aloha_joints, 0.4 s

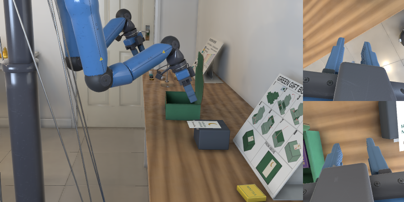R joints -20 4 109 -13 -92 31, 522 -111 942, 42 -10 -90, -24 -97 -1, 47. L joints 24 -3 135 10 -109 -79, 430 331 1029, 42 0 -91, -79 -50 -36, 34. Torso joints 745. Base. Camera -28 -1392 1304, 28 92 -27, 96 -28 2
[0.420, -0.044, 2.357, 0.180, -1.907, -1.374, 0.36, -0.345, 0.076, 1.909, -0.233, -1.604, 0.542, 0.51, 0.745, 0.000, 0.000, 0.000]

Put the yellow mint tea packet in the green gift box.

[0.420, -0.044, 2.356, 0.179, -1.907, -1.374, 0.36, -0.052, -0.047, 2.033, -0.123, -1.518, 0.246, 0.91, 0.745, 0.000, 0.000, 0.000]
